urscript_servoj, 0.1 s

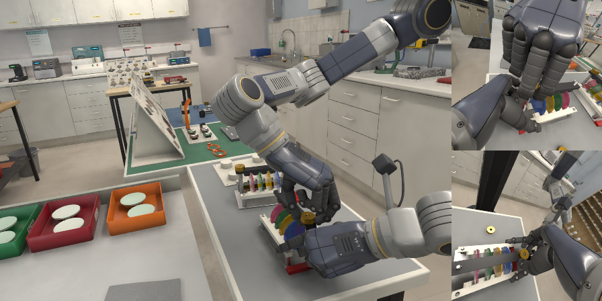R joints 6 66 -64 50 91 -102 -102, 475 -2 965, 0 0 -100, -81 59 0, 22, tips 15 27 125, 24 65 125, 6 65 125, -10 40 66, -22 39 59. L joints 71 14 -94 93 43 -38 28, 475 -6 897, 1 -76 -64, -100 -1 -1, 61, tips 15 4 125, 16 -99 126, 6 -45 63, -11 -43 56, -22 -42 51. Torso joints 658. Base. Camera 712 428 1274, -21 -91 -35, -96 25 -8
servoj([0.0980, 1.1465, -1.1105, 0.8746, 1.5918, -1.7747, -1.7729]) # right
rq_move(195) # right
set_thumb([0.015, 0.027, 0.125]) # right
set_index([0.024, 0.065, 0.125]) # right
set_middle([0.006, 0.065, 0.125]) # right
set_ring([-0.010, 0.040, 0.066]) # right
set_little([-0.022, 0.039, 0.059]) # right
servoj([1.2377, 0.2414, -1.6433, 1.6283, 0.7547, -0.6670, 0.4851]) # left
rq_move(92) # left
set_thumb([0.015, 0.004, 0.125]) # left
set_index([0.016, -0.099, 0.126]) # left
set_middle([0.006, -0.045, 0.063]) # left
set_ring([-0.011, -0.043, 0.056]) # left
set_little([-0.022, -0.042, 0.051]) # left
set_torso([0.658])
set_base([0.000, 0.000, 0.0000])

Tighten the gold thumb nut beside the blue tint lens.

servoj([0.1042, 1.1411, -1.1082, 0.8858, 1.5896, -1.7664, -1.7536]) # right
rq_move(204) # right
set_thumb([0.015, 0.029, 0.124]) # right
set_index([0.024, 0.063, 0.125]) # right
set_middle([0.006, 0.062, 0.125]) # right
set_little([-0.021, 0.039, 0.059]) # right
servoj([1.2346, 0.2429, -1.6407, 1.6272, 0.7570, -0.6719, 0.4861]) # left
rq_move(133) # left
set_thumb([0.015, -0.029, 0.125]) # left
set_index([0.016, -0.061, 0.127]) # left
set_little([-0.022, -0.042, 0.050]) # left
